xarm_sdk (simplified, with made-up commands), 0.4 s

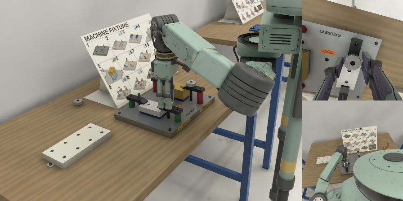R 495 107 91, 0 1 -100, 7 100 1, 42. Base. Camera 193 1017 581, 33 -83 -45, -94 -34 -6
arm.set_servo_cartesian([494.7, 106.9, 91.1, 179.7, 0.1, 176.2])
arm.set_gripper_position(294)
base.move(0.0, 0.0, 0.0)

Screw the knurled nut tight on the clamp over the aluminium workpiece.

arm.set_servo_cartesian([493.8, 106.7, 91.7, 180.2, 0.2, 227.6])
base.move(0.2, -0.1, 0.0)
